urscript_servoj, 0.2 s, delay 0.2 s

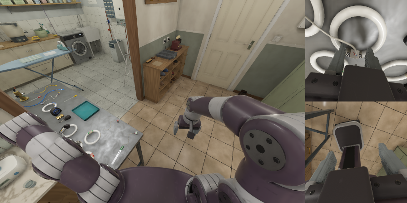R joints -8 -10 20 122 0 48 8, 315 -150 259, 0 0 -100, 0 -100 0, 94. L joints 65 46 20 83 21 31 83, 289 584 42, 19 -4 -98, 24 97 1, 44. Torso joints 757. Base. Camera 22 7 785, 70 4 -71, 6 -100 0
servoj([-0.1456, -0.1802, 0.3481, 2.1291, 0.0003, 0.8450, 0.1452]) # right
rq_move(0) # right
servoj([1.1366, 0.7966, 0.3507, 1.4435, 0.3725, 0.5340, 1.4456]) # left
rq_move(137) # left
set_torso([0.757])
set_base([0.000, 0.000, 0.0000])

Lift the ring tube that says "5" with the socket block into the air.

servoj([1.1300, 0.8223, 0.3608, 1.4287, 0.3895, 0.5101, 1.4330]) # left
set_base([0.000, 0.000, -0.0001])
